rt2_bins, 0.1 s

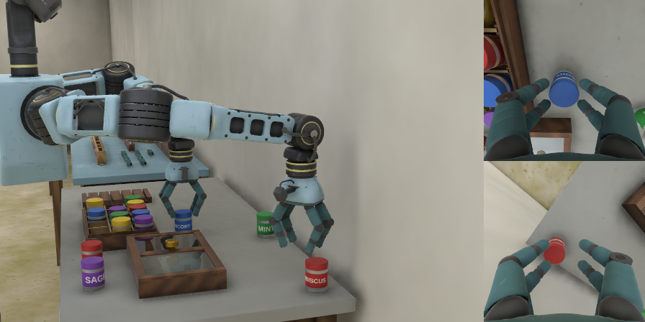R 468 -529 106, 0 0 -100, -47 88 0, 42, tips 19 -29 131, 19 29 131, -19 29 131, -19 -29 131. L 413 -55 63, 0 0 -100, 98 -21 0, 43, tips 19 29 131, 19 -30 131, -19 -30 130, -19 29 131. Base. Camera -191 -1530 502, 46 87 -19, 88 -47 -1

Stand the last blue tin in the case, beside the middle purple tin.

0 134 126 124 128 128 128 159 128 128 128 128 128 128 128 128 128 128 128 128 128 128 127 126 128 126 176 128 128 128 128 128 128 128 128 128 128 128 128 128 128 128
